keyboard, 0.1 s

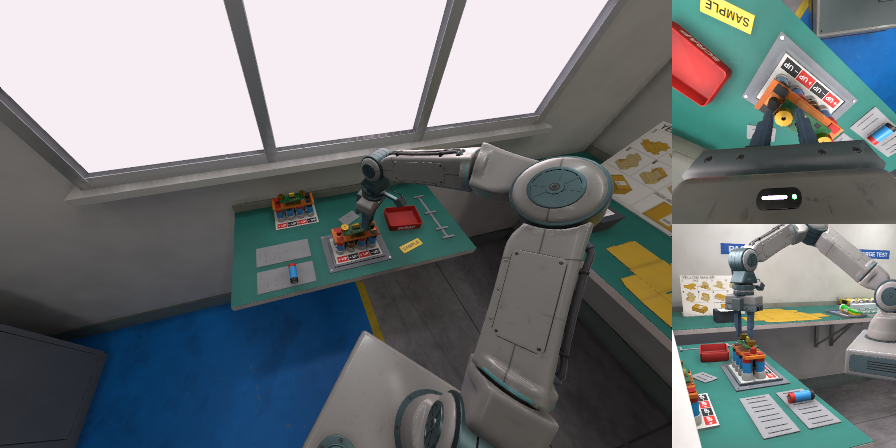R 107 569 492, -1 100 0, -56 0 -83, 31. Base. Head 32 50. Camera 694, 0 76 65, 100 0 0

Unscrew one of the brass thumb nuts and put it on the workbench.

> a1 w1 e11
